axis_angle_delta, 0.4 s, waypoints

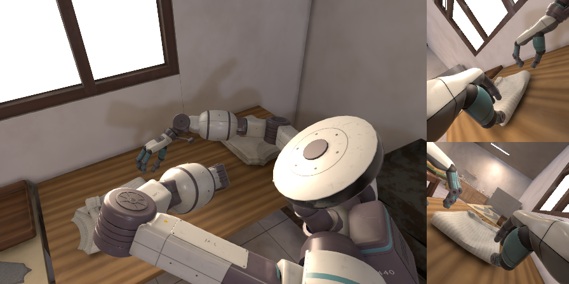R 848 -286 91, 25 42 -87, 44 75 49, 30, tips 21 33 153, 30 83 155, 6 83 155. L 677 -146 93, 40 7 -91, -90 -14 -41, 30, tips 21 -32 153, 30 -83 155, 6 -83 154. Base. Camera 208 575 962, 29 -76 -58, -94 -33 -3

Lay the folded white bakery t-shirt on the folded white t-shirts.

right position: 1.3 1.8 -3.0; rotation: 0.64 -0.40 -0.66 2.3; gripper: 2.9; thumb: 0.0 0.0 0.0; index: 0.0 0.0 -0.1; middle: 0.0 0.1 0.0
left position: 2.0 1.0 -3.2; rotation: 0.11 -0.27 0.96 17.9; gripper: 3.0; thumb: 0.0 0.0 -0.1; index: 0.0 0.0 -0.1; middle: 0.0 0.1 0.0
base: 0.0 0.0 0.0
